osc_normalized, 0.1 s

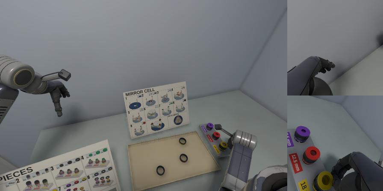R 357 -569 54, 0 0 -100, 47 -88 -1, 0, tips 17 52 115, 22 58 123, 6 49 119, -10 43 56, -22 42 51. L 569 210 363, 0 0 -100, -100 0 0, 96, tips 15 12 123, 21 -106 124, 4 -106 125, -13 -107 122, -28 -104 102. Base. Camera 118 -21 716, 75 -19 -63, -24 -97 0

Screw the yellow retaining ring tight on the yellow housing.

[-0.005, -0.001, 0.001, -0.007, -0.004, -0.108, 1.00, 0.001, 0.006, 0.002, -0.001, -0.008, 0.000, -0.002, -0.011, -0.003, 0.000, 0.000, 0.000, 0.000, 0.000, 0.000, -0.004, -0.001, 0.002, 0.000, 0.000, 0.000, -1.00, 0.000, 0.000, 0.000, 0.000, 0.000, 0.000, 0.000, 0.000, 0.000, 0.000, 0.000, 0.000, 0.000, 0.000, 0.000, 0.000, 0.000, 0.000]
